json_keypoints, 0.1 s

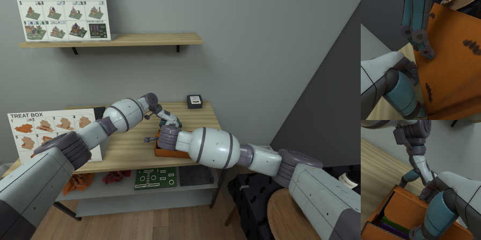R 671 38 118, 26 -3 -97, 96 -10 26, 77, tips 21 8 153, 30 104 155, 6 107 154. L 789 56 48, 0 1 -100, -2 100 1, 60, tips 21 -18 153, 30 -98 154, 6 -98 154. Base. Camera 130 -1 705, 76 -1 -65, -1 -100 0
{"right": {"points": [640.2, 41.7, 234.1, 624.4, 43.1, 105.7, 717.4, 33.6, 130.6], "thumb": [20.8, 8.4, 153.0], "index": [29.6, 104.1, 154.6], "middle": [6.2, 106.9, 154.5]}, "left": {"points": [789.3, 55.2, 167.8, 788.7, 96.0, 48.1, 790.3, 16.4, 47.4], "thumb": [20.8, -18.1, 152.8], "index": [29.8, -98.4, 154.2], "middle": [6.3, -97.8, 154.2]}, "base": [0.0, 0.0, 0.000]}

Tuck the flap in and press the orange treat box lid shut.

{"right": {"points": [640.9, 41.5, 233.8, 634.0, 42.1, 107.7, 710.0, 34.2, 128.3], "thumb": [21.8, 14.8, 153.1], "index": [29.6, 101.1, 154.6], "middle": [6.2, 103.9, 154.5]}, "left": {"points": [788.8, 55.2, 167.8, 788.2, 95.8, 48.1, 790.1, 16.4, 47.5], "thumb": [22.6, -18.0, 152.7], "index": [29.8, -98.5, 154.3], "middle": [6.3, -97.4, 154.3]}}
